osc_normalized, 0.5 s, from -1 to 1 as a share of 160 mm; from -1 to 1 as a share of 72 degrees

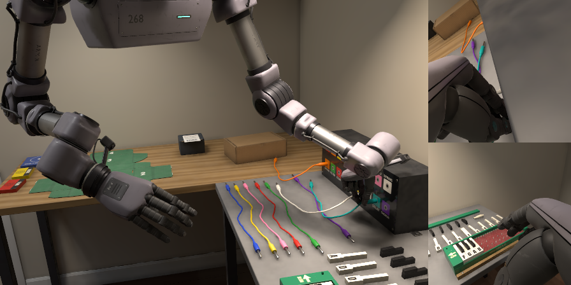R 256 -132 252, 10 65 -75, 97 8 21, 96, tips 15 -12 123, 26 105 124, 5 106 125, -16 106 122, -40 102 103. L 284 509 71, 3 7 -100, 92 -40 0, 0, tips 14 -36 125, 21 -51 126, 5 -49 126, -12 -42 57, -28 -40 52. Base. Camera 850 -471 596, -76 58 -29, 62 78 -6

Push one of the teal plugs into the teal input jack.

[0.000, 0.000, 0.000, 0.000, 0.000, 0.000, -1.00, 0.000, 0.000, 0.000, 0.000, 0.000, 0.000, 0.000, 0.000, 0.000, 0.000, 0.000, 0.000, 0.000, 0.000, 0.000, 0.016, 0.034, -0.005, 0.000, 0.000, 0.000, 0.99, 0.001, -0.007, -0.002, 0.000, 0.007, -0.001, 0.000, 0.002, -0.004, 0.001, 0.005, 0.012, 0.001, 0.005, 0.006, 0.000, 0.000, 0.000]
